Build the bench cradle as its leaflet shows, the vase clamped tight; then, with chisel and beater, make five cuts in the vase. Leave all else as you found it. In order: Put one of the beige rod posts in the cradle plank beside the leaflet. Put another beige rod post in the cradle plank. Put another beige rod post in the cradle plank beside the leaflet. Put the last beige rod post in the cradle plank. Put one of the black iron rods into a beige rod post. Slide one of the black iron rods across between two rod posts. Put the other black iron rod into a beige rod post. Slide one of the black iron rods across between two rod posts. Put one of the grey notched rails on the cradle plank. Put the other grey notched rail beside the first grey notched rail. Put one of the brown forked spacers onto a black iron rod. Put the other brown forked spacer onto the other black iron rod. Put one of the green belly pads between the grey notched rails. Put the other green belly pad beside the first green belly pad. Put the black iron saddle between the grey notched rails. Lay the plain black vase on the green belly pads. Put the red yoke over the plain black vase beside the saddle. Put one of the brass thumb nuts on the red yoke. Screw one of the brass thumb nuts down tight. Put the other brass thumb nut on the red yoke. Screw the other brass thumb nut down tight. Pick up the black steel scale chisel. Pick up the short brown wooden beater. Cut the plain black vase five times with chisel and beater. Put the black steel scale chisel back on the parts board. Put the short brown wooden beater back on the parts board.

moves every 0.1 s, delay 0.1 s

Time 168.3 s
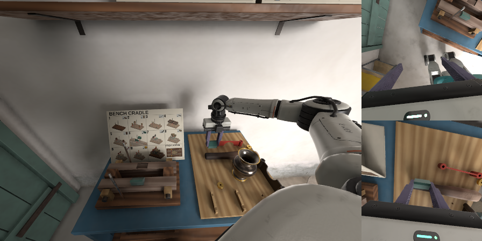C535 R543629372501600500600499507049e597545321 L420567246500600500584500554128e377518188 E467535

R450491480e477497514
R451491480
R451491480
R450491480
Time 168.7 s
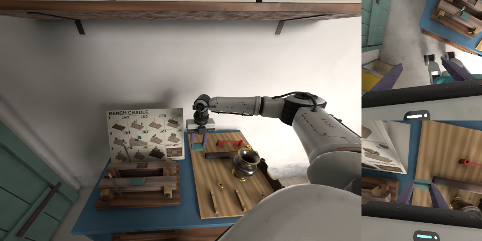C535 R523625364501600501600499506049e587544327 L420566246500600500584500554128e377518188 E467535

R450491481499501501500
R451492481
R451492481
R451491480
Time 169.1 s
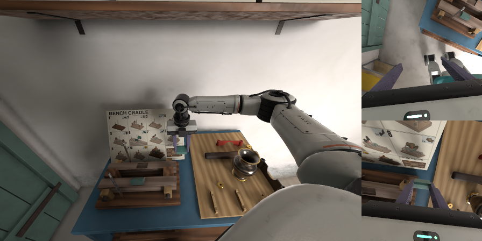C535 R498621355500600500600500505049e572545333 L420566246500600500584500554128e377518188 E467535

R451490480
R450491481e455494503
R450491481501500501500
R451491480
